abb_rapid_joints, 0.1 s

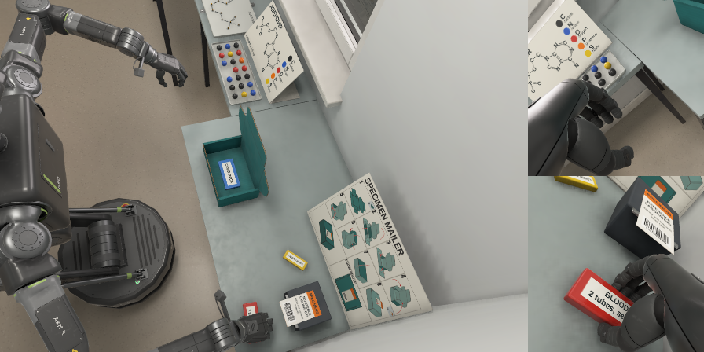R joints 53 73 -72 79 73 -31 15, 501 -520 16, 0 0 -100, 100 -7 0, 42, tips 16 19 124, 21 76 125, 4 76 125, -12 74 122, -28 75 109. L joints 40 81 -44 118 61 -55 33, 440 362 141, 1 1 -100, -99 14 -1, 40, tips 15 -20 124, 21 -74 125, 4 -75 125, -13 -75 121, -27 -77 109. Torso joints 276. Base. Camera 410 -531 1200, 21 37 -90, 95 -30 10
T_ROB_R: MoveAbsJ [53.0,73.3,-71.9,78.5,73.5,-31.5,15.1], vmax, fine, tool0;
T_ROB_R: g_MoveTo 41.7;
T_ROB_R: Set_thumb [15.7,19.0,124.1];
T_ROB_R: Set_index [20.8,75.8,124.9];
T_ROB_R: Set_middle [3.9,75.6,124.6];
T_ROB_R: Set_ring [-12.2,74.5,122.2];
T_ROB_R: Set_little [-27.7,75.1,109.2];
T_ROB_L: MoveAbsJ [40.2,81.0,-44.3,118.3,60.8,-54.8,33.0], vmax, fine, tool0;
T_ROB_L: g_MoveTo 39.6;
T_ROB_L: Set_thumb [15.1,-19.8,123.9];
T_ROB_L: Set_index [20.8,-74.1,125.3];
T_ROB_L: Set_middle [3.8,-74.6,125.3];
T_ROB_L: Set_ring [-12.7,-75.0,121.4];
T_ROB_L: Set_little [-27.3,-76.6,108.9];
Set_torso [276.3];
Set_base [0.0,0.0,0.0];

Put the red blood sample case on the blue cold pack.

T_ROB_R: MoveAbsJ [53.3,74.0,-71.6,79.4,73.4,-32.1,15.4], vmax, fine, tool0;
T_ROB_R: g_MoveTo 26.7;
T_ROB_R: Set_thumb [15.9,37.3,120.2];
T_ROB_R: Set_index [20.5,65.8,123.1];
T_ROB_R: Set_middle [3.9,70.6,123.4];
T_ROB_R: Set_ring [-12.1,71.2,121.1];
T_ROB_R: Set_little [-27.8,73.3,109.3];
T_ROB_L: g_MoveTo 39.7;
T_ROB_L: Set_thumb [15.2,-19.5,124.0];
T_ROB_L: Set_index [20.8,-74.3,125.4];
T_ROB_L: Set_middle [3.8,-74.2,124.9];
T_ROB_L: Set_ring [-12.7,-75.3,121.4];
T_ROB_L: Set_little [-27.3,-77.0,108.9];
Set_base [0.1,0.0,0.0];
